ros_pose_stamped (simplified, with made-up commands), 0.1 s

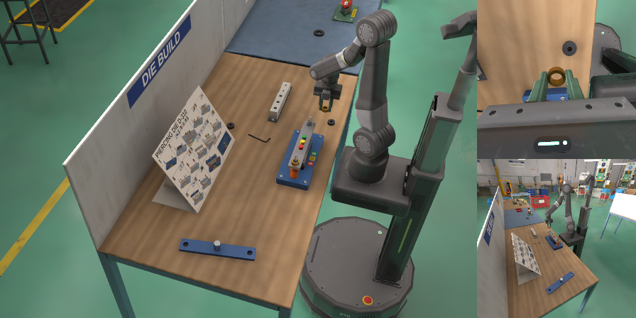R 283 -224 105, 0 0 -100, -100 0 0, 28. Base. Camera 82 1444 1493, 24 -65 -72, -95 -32 -2
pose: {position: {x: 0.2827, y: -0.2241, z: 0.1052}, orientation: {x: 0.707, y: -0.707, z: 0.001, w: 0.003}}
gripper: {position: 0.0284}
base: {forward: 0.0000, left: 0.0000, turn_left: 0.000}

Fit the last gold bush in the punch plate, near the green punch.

pose: {position: {x: 0.2953, y: -0.1864, z: 0.1311}, orientation: {x: 0.707, y: -0.707, z: -0.001, w: 0.000}}
gripper: {position: 0.0000}
base: {forward: 0.0001, left: -0.0001, turn_left: 0.000}
